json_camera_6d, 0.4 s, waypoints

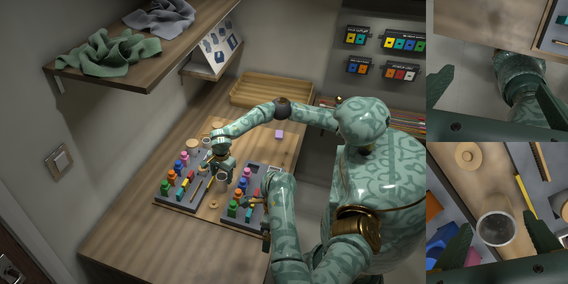R 35 144 1282, 3 74 67, -80 -38 46, 69. L 174 269 931, 3 74 67, 37 -63 68, 110. Base. Camera 1058, -3 -74 -67
{"right": {"position": [0.035, 0.144, 1.282], "rotation": [-0.595, 0.552, -0.584, -0.803, -0.379, 0.460], "gripper": 0.069}, "left": {"position": [0.174, 0.269, 0.931], "rotation": [-0.929, -0.223, 0.295, 0.368, -0.630, 0.684], "gripper": 0.110}, "base": [0.000, 0.000, 0.000]}

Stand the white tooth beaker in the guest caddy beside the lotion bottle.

{"right": {"position": [0.036, 0.155, 1.291], "rotation": [-0.595, 0.552, -0.584, -0.803, -0.379, 0.460], "gripper": 0.047}, "left": {"position": [0.174, 0.269, 0.931], "rotation": [-0.929, -0.224, 0.294, 0.368, -0.629, 0.684], "gripper": 0.110}, "base": [0.000, 0.000, 0.000]}
